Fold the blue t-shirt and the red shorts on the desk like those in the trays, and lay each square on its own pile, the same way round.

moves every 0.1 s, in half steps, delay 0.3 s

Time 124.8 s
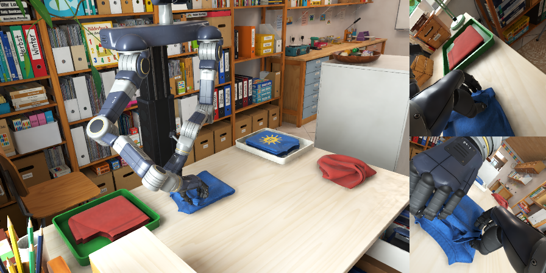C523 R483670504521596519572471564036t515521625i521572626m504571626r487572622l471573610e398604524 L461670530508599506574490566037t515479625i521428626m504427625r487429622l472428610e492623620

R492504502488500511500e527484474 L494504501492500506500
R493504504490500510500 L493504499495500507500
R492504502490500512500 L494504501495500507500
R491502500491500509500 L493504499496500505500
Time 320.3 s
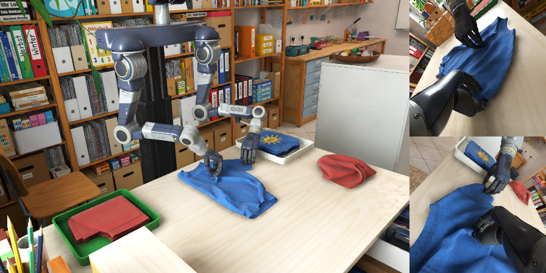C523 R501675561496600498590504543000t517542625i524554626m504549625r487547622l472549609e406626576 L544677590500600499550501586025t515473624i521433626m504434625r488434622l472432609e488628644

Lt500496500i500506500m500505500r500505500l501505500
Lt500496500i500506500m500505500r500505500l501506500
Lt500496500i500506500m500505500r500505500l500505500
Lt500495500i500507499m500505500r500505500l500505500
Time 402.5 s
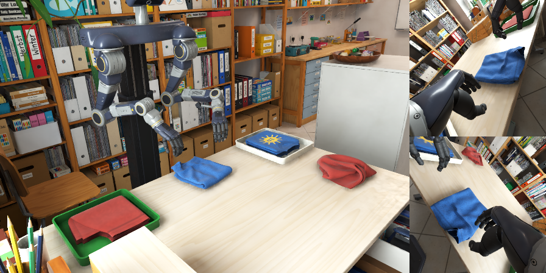C523 R458651571500600500592500460039t515519624i521574625m504574625r487574622l472577609e366621621 L508655612501597475498525597039t515480624i521426626m504426626r487425622l472424609e442621691

B489500501
B490500500
B490500500
B489500500
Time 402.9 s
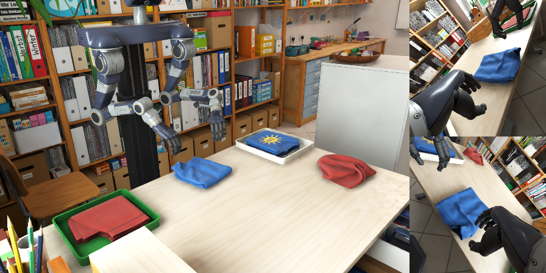C523 R455651574500600500592500460039t515519624i521574625m504574625r487574622l472577609e364621624 L505655615501597476498525597039t515480624i521426626m504426626r487425622l472424609e439621694

B489500500
B490500500
B490500500
B490500500
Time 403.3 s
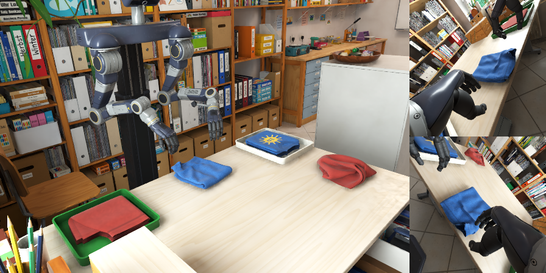C523 R452651577500600500592500460039t515519624i521574625m504574625r487574622l472577609e361621627 L502656619501597476498524597039t515480624i521426626m504426626r487425622l472424609e436621697

B490500500
B491500500
B492500500
B492500500
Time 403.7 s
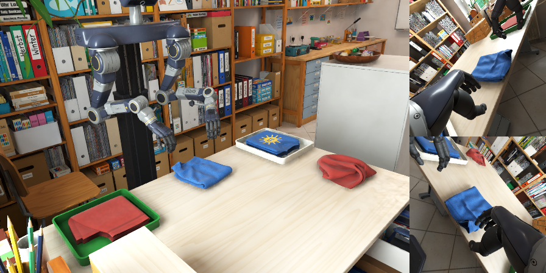C523 R449651581500600500592500460039t515519624i521574625m504574625r487574622l472577609e358621630 L499655622501597475498525597039t515480624i521426626m504426626r487425622l472424609e433621700

B493500500
B494500500
B495500500
B495500500
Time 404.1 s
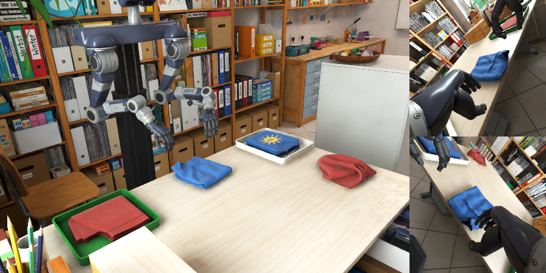C523 R446651583500600500592500460039t515519624i521574625m504574625r487574622l472577609e355621633 L497655624501597475498525597039t515480624i521426626m504426626r487425622l472424609e431621703

B496500501
hold
B498500501
hold
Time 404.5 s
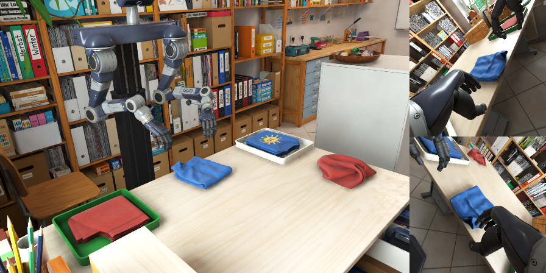C523 R445651585500600500592500460039t515519624i521574625m504574625r487574622l472577609e354621635 L495655626501597476498525597039t515480624i521426626m504426626r487425622l472424609e429621705

B498500501
B497500501
hold
B497500500
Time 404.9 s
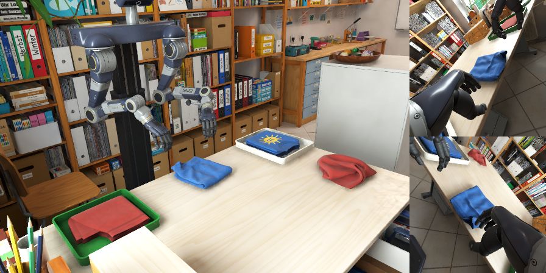C523 R445651585500600500592500460039t515519624i521574625m504574625r487574622l472577609e354621635 L495655626501597476498524597039t515480624i521426626m504426626r487425622l472424609e429621705

B496500500
B496500501
B495500501
B494500500
